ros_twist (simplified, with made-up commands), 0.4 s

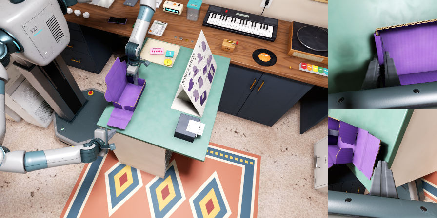R 541 -206 38, -11 72 -69, 24 -65 -72, 0. L 484 155 20, 1 -9 -100, 16 -98 9, 9. Base. Camera 982 -524 1101, -21 46 -86, 91 42 1

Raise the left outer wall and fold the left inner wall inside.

right_twist: {linear: {x: -0.012, y: 0.070, z: -0.012}, angular: {x: -0.04, y: 0.07, z: -0.08}}
right_gripper: {position: 0.000}
left_twist: {linear: {x: 0.000, y: -0.001, z: 0.000}, angular: {x: 0.00, y: 0.00, z: 0.00}}
left_gripper: {position: 0.000}
cmd_vel: {linear: {x: 0.000, y: 0.000}, angular: {z: 0.000}}
